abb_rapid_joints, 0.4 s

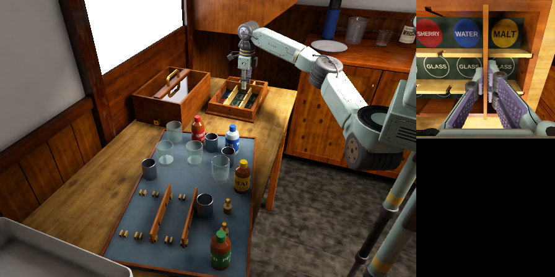R joints 57 101 -84 50 -85 101 -18, 796 -345 55, 0 0 -100, 21 -98 0, 5. Torso joints 584. Base. Camera 251 775 665, 45 -67 -59, -83 -55 -1
MoveAbsJ [56.8,101.1,-84.1,50.1,-85.0,101.4,-17.5], vmax, fine, tool0;
g_MoveTo 5.1;
Set_torso [584.0];
Set_base [0.0,0.0,0.0];

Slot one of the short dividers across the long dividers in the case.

MoveAbsJ [57.3,100.3,-84.4,51.1,-85.2,100.5,-17.1], vmax, fine, tool0;
g_MoveTo 0.0;
